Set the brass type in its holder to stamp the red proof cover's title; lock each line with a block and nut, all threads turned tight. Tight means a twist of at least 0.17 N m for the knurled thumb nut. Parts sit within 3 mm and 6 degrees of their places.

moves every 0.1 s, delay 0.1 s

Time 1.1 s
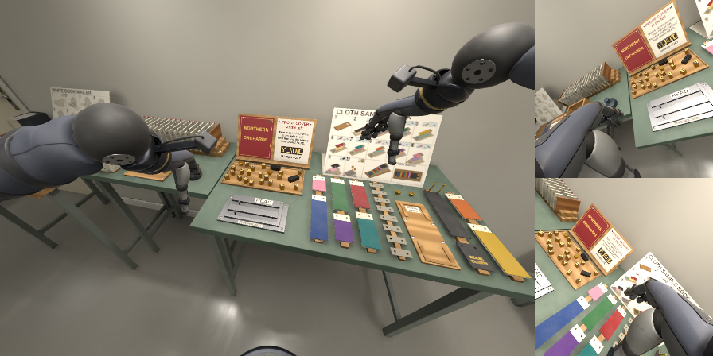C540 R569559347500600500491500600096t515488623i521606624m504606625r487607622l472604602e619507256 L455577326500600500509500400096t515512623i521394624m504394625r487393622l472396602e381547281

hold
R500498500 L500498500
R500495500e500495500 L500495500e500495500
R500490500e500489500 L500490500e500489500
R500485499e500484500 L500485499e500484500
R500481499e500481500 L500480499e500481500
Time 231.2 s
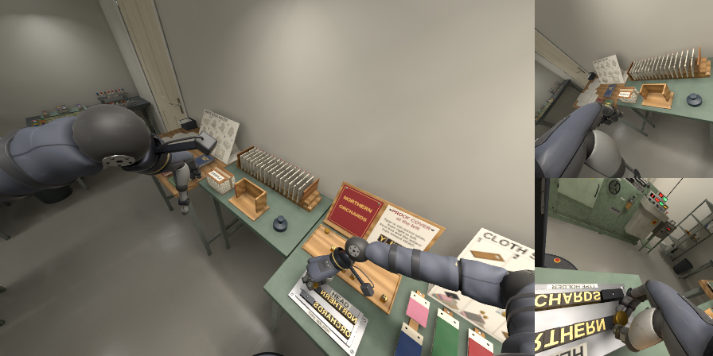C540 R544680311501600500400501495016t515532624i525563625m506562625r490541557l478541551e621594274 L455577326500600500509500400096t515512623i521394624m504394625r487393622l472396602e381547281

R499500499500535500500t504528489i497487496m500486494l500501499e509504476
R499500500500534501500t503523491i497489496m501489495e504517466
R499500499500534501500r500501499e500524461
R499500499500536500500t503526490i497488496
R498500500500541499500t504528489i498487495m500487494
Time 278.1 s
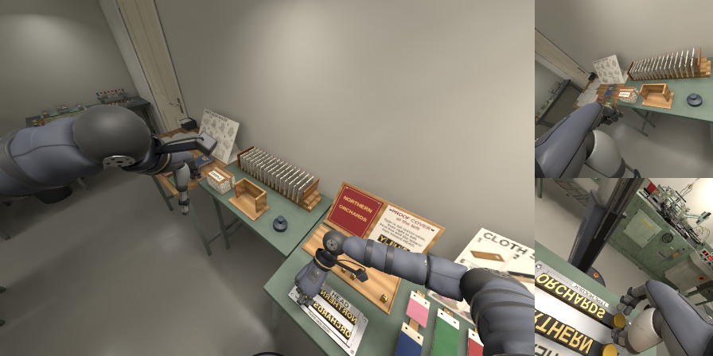C540 R536677301499600501437500423027t515526624i524567626m507568626r490540566l479539560e610603281 L455577326500600500509500400096t515512623i521394624m504394625r487393622l472396602e381547281

R500500500500443499500
R500500501500443499500e464498529
R499500501500442499500
R499500500501442499500t500502500i500497500m500497500
R499501500501450499500t500505500i500494500m500494500e476489521
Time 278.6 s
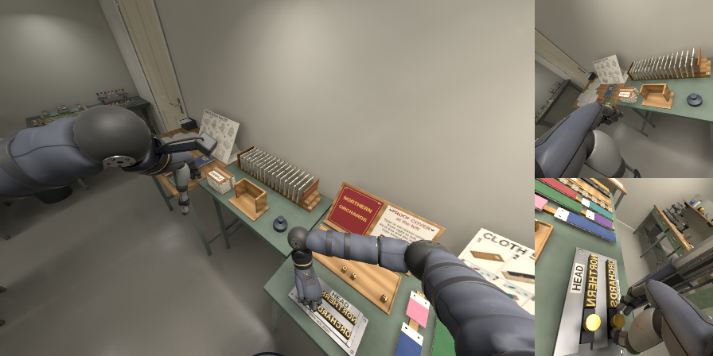C540 R536678301499600500539500408027t515526624i524567626m507568626r490540566l479539560e591604297 L455577326500600500509500400096t515512623i521394624m504394625r487393622l472396602e381548281

R499503500500462499500t500505500e479480524
R501503500500479499500t500501500i499498500m500498500e486483518
Rt500506498i499497498m499497498r500500499l500501499
R500501500500509500500t501512497i499494498m499495498r500500497l501500497
R500500500500522500500t501514496i499494498m500495497l501500497
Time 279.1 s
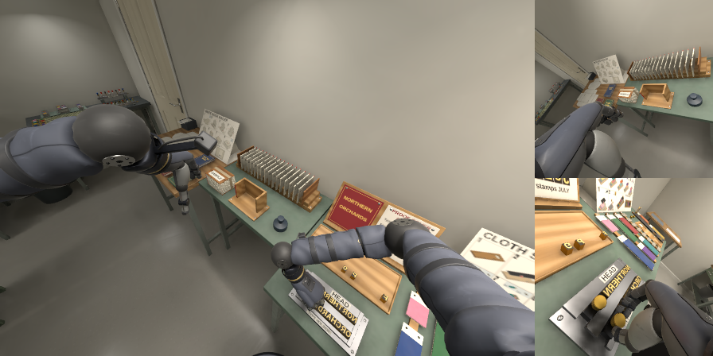C540 R536678301500600500583500445020t515528624i524563626m506563626r490540566l479539560e583597306 L455577326500600500509500400096t515512623i521394624m504394625r487393622l472396602e381547281

R500500500500537500500m500494497r500500497l501500497
R501500500500550500500t502514496i499493498m500493497r500500497l501500497
R501500500500555501500r500500497
R501500499500557501500r500500497l500500498
R501500499500557500500
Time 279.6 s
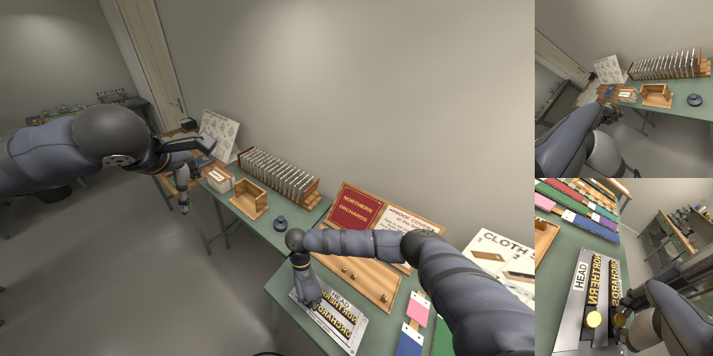C540 R536678301500600500524500403018t514530624i524562625m506563625r490540561l479539555e593600299 L455577326500600500509500400096t515512623i521394624m504394625r487393622l472396602e381547281

R501500499500557500500t503514496r500501497l500501498
R501500499500557501500
R501500499501557501500
R501500499501557500500r499501499l500501499
R501500499500556500500e530487467
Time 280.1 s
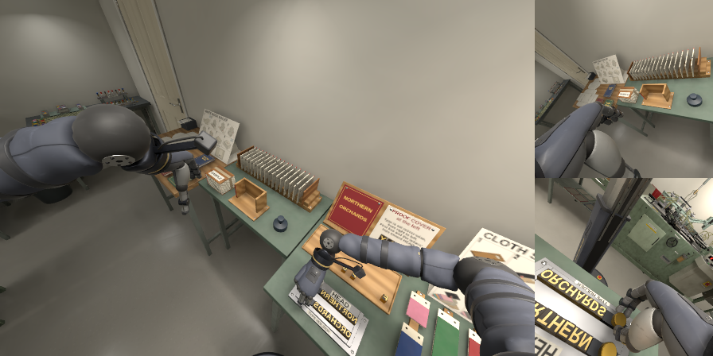C540 R536678301500600500425500434018t514530624i524562625m506563625r490540558l479540552e612600281 L455577326500600500509500400096t515512623i521394624m504394625r487393622l472396602e381547281

R500500499500550501500
R500500499501543501500t504513497i498493498r500501499l500501499e516501466
R500499499501539501500e510513459
R500500498501538500500
R499500498501538500500r500502499
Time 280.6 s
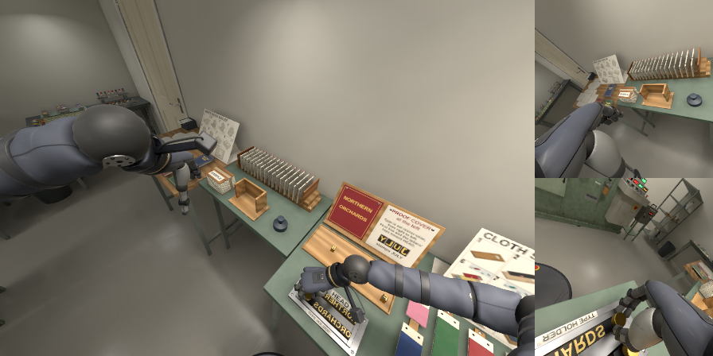C540 R536678301500600499402500518018t514530624i524563625m506563625r490542556l478542551e623599263 L455577326500600499509499400096t515512623i521394624m504394625r487393622l472396602e381547281

R499500499500538500500e493524458
R498500499500543500500t503512496m500494498
R498500499501551499500t503511497i499494498
R499499499501549499500t502506498i500497499m500498499
R500499499501539499500t500501500i500501500m500501500
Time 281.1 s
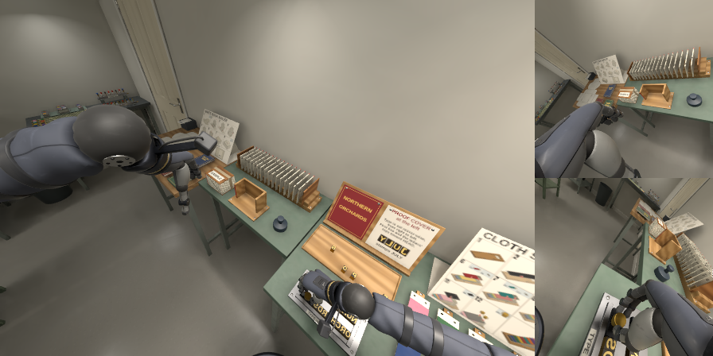C540 R536679301499600499445500584018t514530624i524562625m506563625r490543556l478542551e615615238 L455577326500600500509500400096t515512623i521394624m504394625r487393622l472396602e381548281

R500499499501524499500t500498500i500502500m500501500
Rt500497500i499503500m500502500
R500500500500502499500t500496500i500503500m500503500
Ri500502500
Rr500499501l500499501
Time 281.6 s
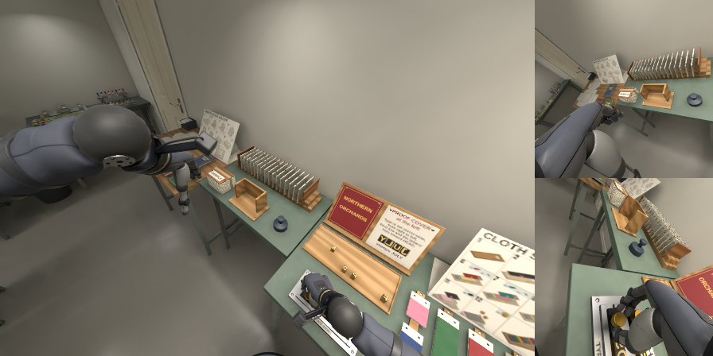C540 R536678301500600500482500598025t514527624i524566625m506566625r490543556l478542551e603624225 L455577326500600500509500400096t515512623i521394624m504394625r487393622l472396602e381547281

R499498500500492500500t501499500i500501500r500498503
R499497500500479500500t501500500r500498507l501498505
R499497500500464500500r500500505l501499503
R500499500500451500500r500499503l501499505
R502500501500449501500r500500502l500499504
